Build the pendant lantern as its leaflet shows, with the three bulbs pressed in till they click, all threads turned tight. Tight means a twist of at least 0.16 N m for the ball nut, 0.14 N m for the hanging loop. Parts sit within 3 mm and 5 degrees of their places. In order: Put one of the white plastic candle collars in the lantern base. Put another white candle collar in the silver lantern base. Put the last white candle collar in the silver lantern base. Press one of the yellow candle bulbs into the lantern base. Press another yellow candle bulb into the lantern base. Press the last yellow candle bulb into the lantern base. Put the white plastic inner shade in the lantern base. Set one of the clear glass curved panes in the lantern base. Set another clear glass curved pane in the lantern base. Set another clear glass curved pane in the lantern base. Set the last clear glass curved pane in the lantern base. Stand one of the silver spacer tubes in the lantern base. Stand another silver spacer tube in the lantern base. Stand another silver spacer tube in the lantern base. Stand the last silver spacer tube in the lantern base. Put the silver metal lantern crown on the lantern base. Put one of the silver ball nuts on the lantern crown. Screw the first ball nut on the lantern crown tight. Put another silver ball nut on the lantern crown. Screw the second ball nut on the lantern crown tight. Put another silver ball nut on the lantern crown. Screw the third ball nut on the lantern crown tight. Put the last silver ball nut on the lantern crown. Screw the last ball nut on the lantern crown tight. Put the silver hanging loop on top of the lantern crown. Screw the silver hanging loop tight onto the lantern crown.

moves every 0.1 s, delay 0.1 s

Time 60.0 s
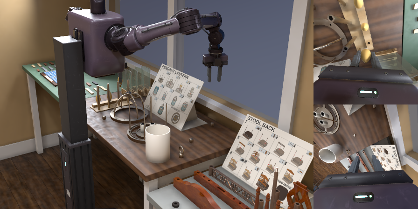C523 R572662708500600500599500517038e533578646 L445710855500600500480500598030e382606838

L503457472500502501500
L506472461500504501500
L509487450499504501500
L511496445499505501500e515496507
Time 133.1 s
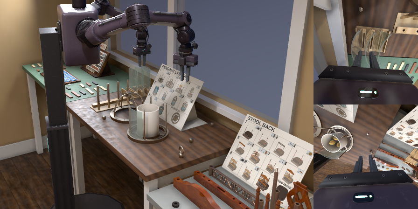C523 R536661709500600500586500450018e481575661 L478701903500600500414500449022e414598883

L498520499
L499523499500501500500
L500520500
L499511499
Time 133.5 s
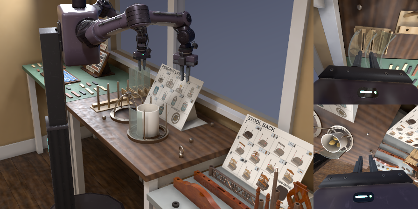C523 R536661709500600500586500450018e481575661 L478711903500600500413500450022e417602882

hold
hold
L499499499500500499478
L499499499
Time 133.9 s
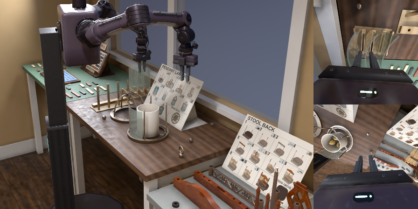C523 R536661709500600500586500450018e481575661 L478712903500600500413500450022e417603882

hold
hold
hold
hold
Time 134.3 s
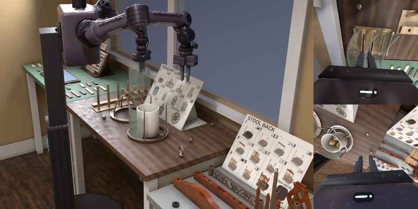C523 R536661709500600500586500450018e481575661 L478712903500600500413500450005e417603882

hold
hold
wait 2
L499482499
L499464499
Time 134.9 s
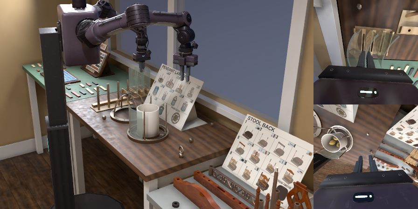C523 R536661709500600500586500450018e481575661 L478709903500600500413500450005e416602882

L499451498
L498445497500499501500
L499443496e494479499
L500444494500499500500e496479498
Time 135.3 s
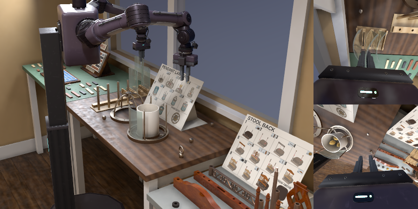C523 R536661709500600500586500450018e481575661 L478690902500600500414500450005e411595883

L499446492500497500500
L499449487500495500500
L499463473500491500500
L498478459500487500500e497489498
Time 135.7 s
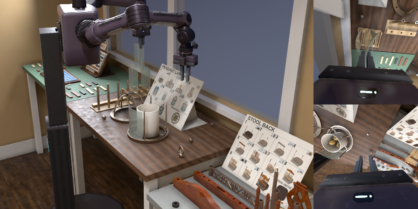C523 R536661709500600500586500450018e481575661 L478667898501600500417501445005e407588883

L498488450500484500500e500488497
L499493446499482500500e504492497
L498496444499482500500e508491496
L498497444500482500500e511489495
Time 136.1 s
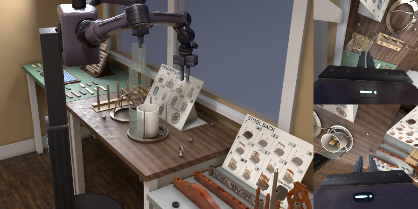C523 R536661709500600500586500450018e481575661 L478663876500600500433500425005e404584882

L498497444500481500500e515490494
L499497444499481500500e518487492
L498497445499481500500e522485489
L498496445500481500500e526488488
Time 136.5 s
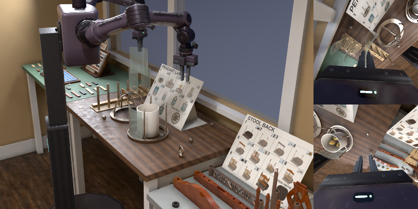C523 R536661709500600500586500450018e481575661 L477662848500600500461500408005e411577879

L498496444500482500500e528485485
L498497445499482500500e529482481
L499497445499481500500e531486479
L499497445500481500500e534491478
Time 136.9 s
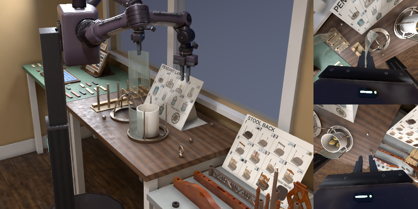C523 R536661709500600500586500450018e481575661 L477662827500600500485500401005e420572874

L498497445500481499500e535493475
L497497445499481499500e534495473
L498497445499481500500e534497470
L498497446499481500500e533498467
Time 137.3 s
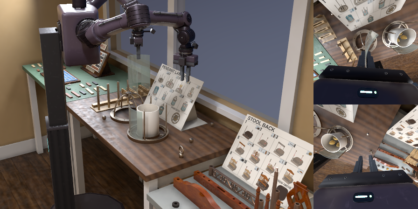C523 R536661709500600500586500450018e481575661 L476661802501600500514500401005e435568863

L498496446500481500500e532497461
L498496446500482500500e526490456
L498498447499482500500e522492456
L497500450499482499500e521500459
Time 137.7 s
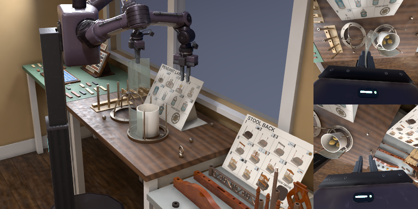C523 R536661708500600500586500450018e481575661 L476660778500600501541501409005e448566845

L497504462500486499500
L498508475500491500500
L499506489499495500500
hold
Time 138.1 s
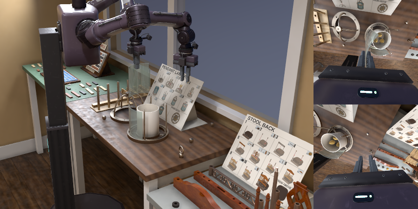C523 R536661708500600500586500450018e481575661 L475663762500600501557501418005e456567830

hold
hold
hold
hold
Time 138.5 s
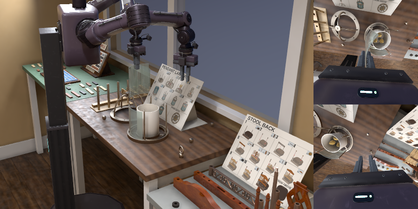C523 R536661709500600500586500450018e481575661 L476663762500600500558500418005e456568830

hold
hold
hold
hold
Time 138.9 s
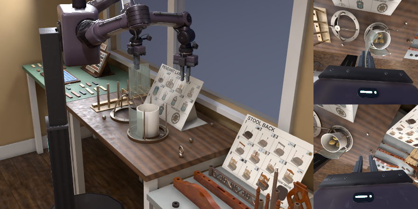C523 R536661708500600500586500450018e481575661 L476663762500600500558500418005e456568829

hold
L497499502
hold
L498499502
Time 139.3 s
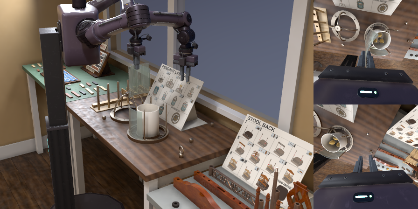C523 R536661709500600500586500450018e481575661 L475663762500600500558500418005e456568830

hold
hold
L498513500
L498528500
L499539500
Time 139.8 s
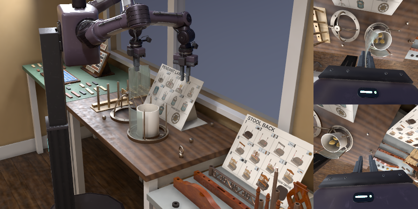C523 R536661709500600500586500450018e481575661 L475669762500600500558500418005e458571829

L499545501
L498548501e512526490
L498547501e511527489
L498546501e510528489
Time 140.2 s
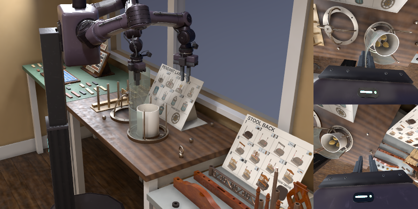C523 R537661708500600500586500450018e481575661 L476688763500600501558500418005e463580826

L498544501e508528490
L498534501e506524492
L498522501e503514494
L499511501e501506497
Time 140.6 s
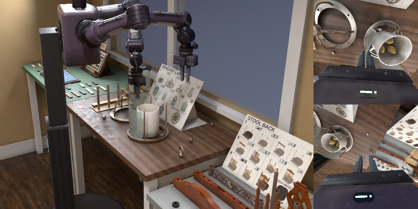C523 R536661709500600500586500450018e481575661 L475707763500600500558500418005e466593821

hold
hold
hold
hold
hold
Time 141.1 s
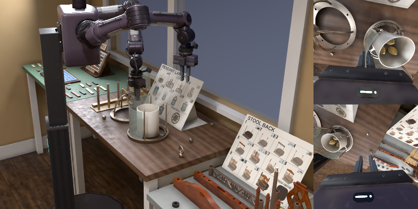C523 R536661708500600500586500450018e481576661 L475708763500600500558500418005e466593821

hold
L499499500
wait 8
L499502500
L499505500500499500500
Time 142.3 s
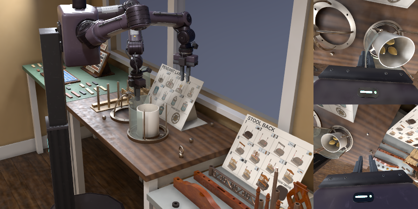C523 R536661708500600500586500450018e481576661 L476708762500600500558500418005e467594821

L498506500
L498506500
hold
hold
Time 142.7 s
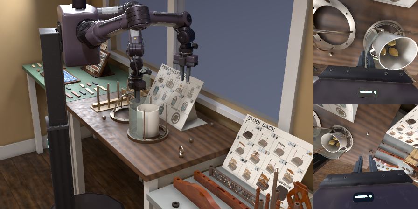C523 R536661708500600500586500450018e481576661 L475711762500600500559500419005e467596820

hold
L499501500
L499504500500500500513
hold
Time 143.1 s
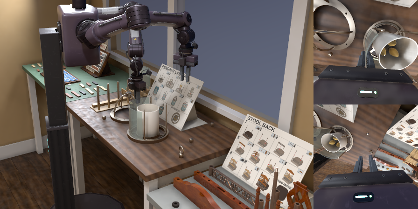C523 R536661709500600500586500450018e481576661 L476712762500600501559500419005e467597820

hold
hold
hold
hold
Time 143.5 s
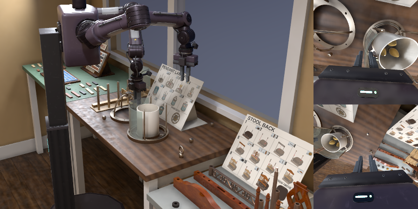C523 R536661708500600500586500450018e481576661 L476712762500600501559500419018e467597820

L498497501
L498484501
L499472503500499500504
L502472510500497500500
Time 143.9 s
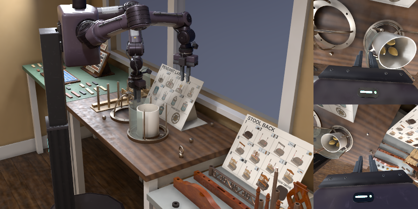C523 R536661708500600500586500450018e481576661 L476708762500600500559500419018e467595820

L506480519500495500500
L511488533500491500500
L515493546500487500500e489493534
L515496552500485500500e486493537
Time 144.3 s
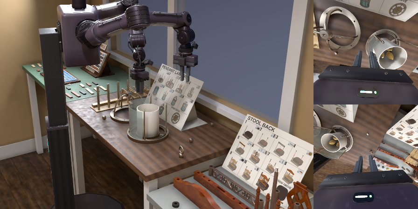C523 R536661708500600500586500450018e481576661 L480700773500600501567500426022e464589830

L514496552500485500500e484494536
L513495551500485500500e482496534
L512495551500485500500e481496531
L510495552500485500500
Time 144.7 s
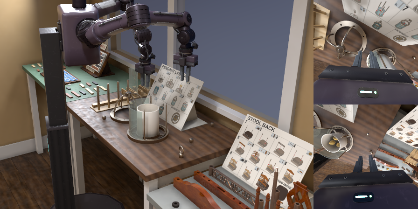C523 R536661709500600500586500450018e481575661 L487698799500600500584500446022e454585850

L509495553500485499500
L508495554500485500500e478505528
L507495554500485500500e478509526
L506496553501484500500
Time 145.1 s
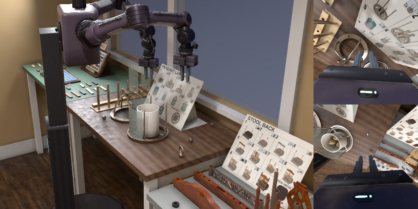C523 R536661708500600500586500450018e481575661 L492696820500600500594500465022e446586861

L504495553501484500500e479508520
L503495553500485500500e478511520
L501496553500485500500
L500497553500485500500
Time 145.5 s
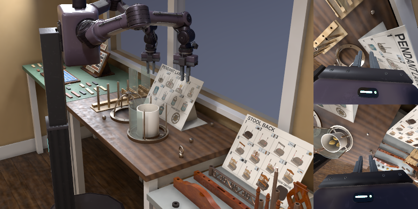C523 R536661709500600500586500450018e481575661 L494694846500600500600500491022e433590873

L499499553501485499500
L498501554501485500500e488512509
L497503553500485500500e491513507
L495504553500485500500e494507504
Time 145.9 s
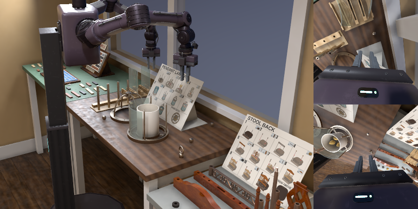C523 R536661709500600500586500450018e481575661 L494694868500600500599500512022e427593876

L494504553501485500500
L493503552501485500500
L492503551500485500500e500513502
L491503549500486499500
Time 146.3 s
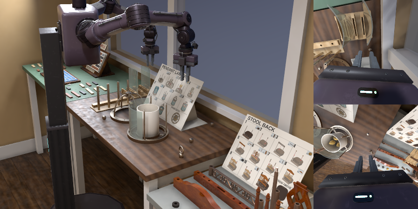C523 R536661709500600500586500450018e481575661 L492696891500600500594500534022e425596878

L490505545501487500500
L493508530501491500500
L496511515500495500500
L498507505
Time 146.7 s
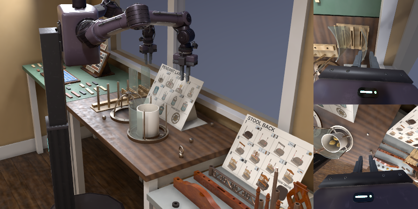C523 R536661709500600500586500450018e481575661 L489700908500600500587500550022e426601878

hold
hold
L498499499
hold
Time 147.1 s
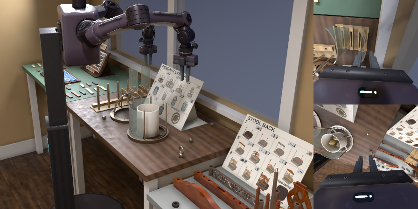C523 R536661709500600500586500450018e481575661 L489701909500600500586500550022e427602878

hold
hold
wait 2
L498498497
L498498497
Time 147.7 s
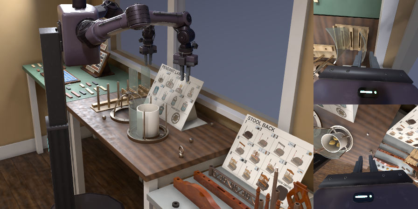C523 R536661709500600500586500450018e481575661 L489701909500600500586500550022e427602878

hold
hold
L498510498500499500500
L498521498
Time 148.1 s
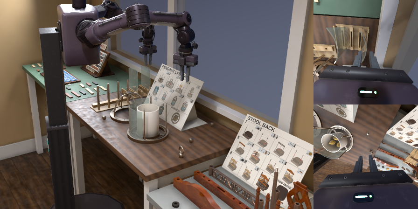C523 R536661709500600500586500450018e481575661 L489703909500600500586500551022e427603878

L498523498501499500500
L499520498
L499511499
L498502499
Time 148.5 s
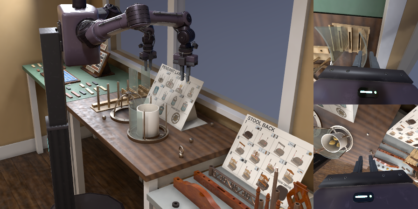C523 R536661709500600500586500450018e481575661 L489712909499600500586500552022e429608876

L498499499500500499500
L498499499500500499478
hold
hold
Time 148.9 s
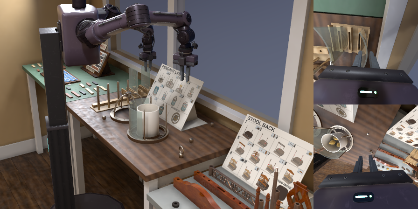C523 R536661709500600500586500450018e481575661 L488712909500600500586500552022e428608877

hold
hold
hold
hold
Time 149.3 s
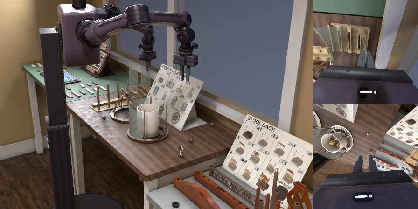C523 R536661709500600500586500450018e481575661 L488712909500600500586500552005e428608877

hold
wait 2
L499483499
L499466499
L499454499
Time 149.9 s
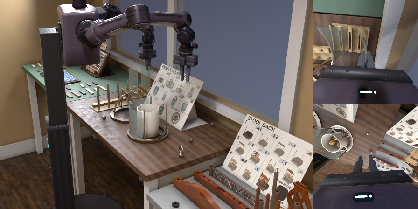C523 R536661709500600500586500450018e481575661 L489705909500600501586499552005e426604878

L498449498e496475501
L499446498
L499446498
L499447498
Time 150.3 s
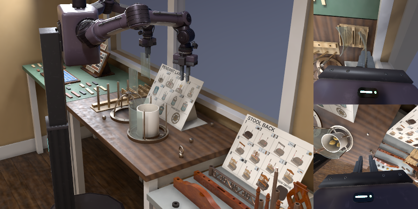C523 R536661709500600500586500450018e481575661 L488682909500600501586499552005e422593879

L499449499
L499456499e506481494
L499466498e507480492
L499480498
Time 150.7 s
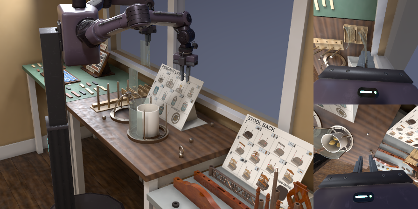C523 R536661709500600500586500450018e481575661 L489665909500600500586500552005e421587878

hold
hold
hold
hold
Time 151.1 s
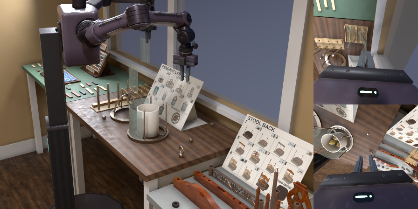C523 R536661709500600500586500450018e481575661 L489662909500600500586500552005e421584877

B500499501
B502493507
L498498498 B505481519
B509467532
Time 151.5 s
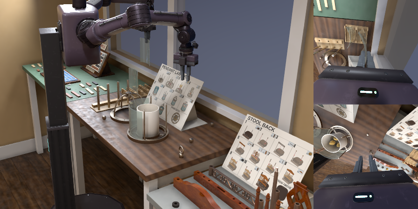C523 R539661711501600499588499452018e486575660 L486663909501600500584500554005e420584875

B512457542
B514451548
B515449550
B514451548
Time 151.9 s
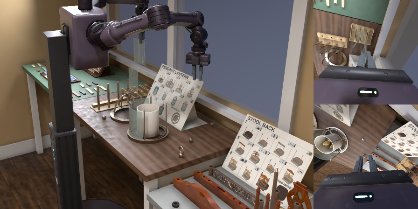C523 R557662712500600500594500465018e510576656 L476662901500600501576499565005e415584860

B512458541
B509468531
B505481520
hold
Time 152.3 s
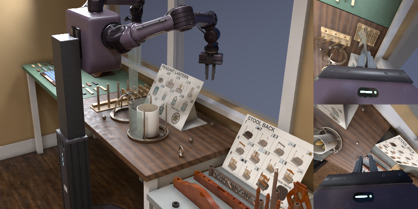C523 R568662716500600500597500474018e526575656 L470662896500600501569500572005e412584850

hold
hold
hold
hold
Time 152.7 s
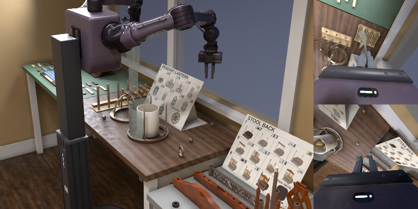C523 R567661718501600500597499475018e527575656 L467662897501600500569499573005e411584849

hold
hold
hold
hold
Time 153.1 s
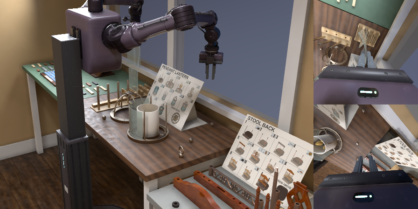C523 R568661717500600500597500474018e528575656 L469662897500600501569500573005e412584849

hold
L503498483500501500500
L510498465
L513497453500501500500e494493499
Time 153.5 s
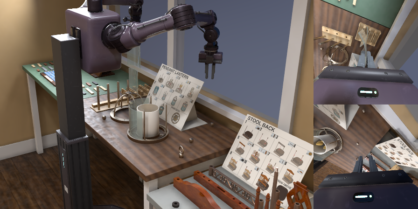C523 R567661717500600500597500475018e528575656 L470662892500600501569499572005e410584849

L514497447500502500500e496491498
L515496446500502500500e500493498
L515497447499502500500e506490496
L515498447499502500500e510490496
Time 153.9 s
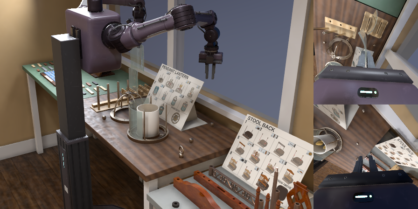C523 R568661717500600500597500474018e528576656 L477662867500600501571499570005e406579848

L515498447499502500500e513493497
L515497448499502500500e516493496
L515497447500503500500e520488493
L515497447e523487491
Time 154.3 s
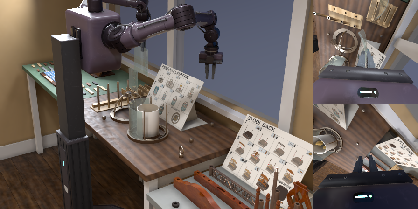C523 R568661717500600500597500474018e528575656 L483661847500600501573499568005e409577847

L514497447499502500500e526490491
L515497447499502500500e528494491
L515498448500502500500e531495490
L514499449500502500500e532494487
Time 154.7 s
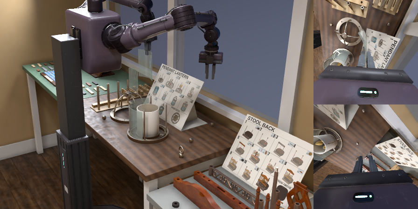C523 R568661717500600500597500475018e528576656 L490661823500600501575499566005e419572843

L514498449499502500500e532487481
L514498448499502500500e533487478
L514497448500502499500e534493478
L514497448500502500500e534498478
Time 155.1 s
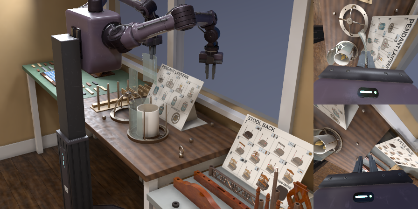C523 R568661717500600500597500475018e528575656 L497660800500600501577500563005e433568835

L515497449499503500500e535499474
L515498449e533500472
L514498449500502499500e532501469
L513500450500502500500e531503467
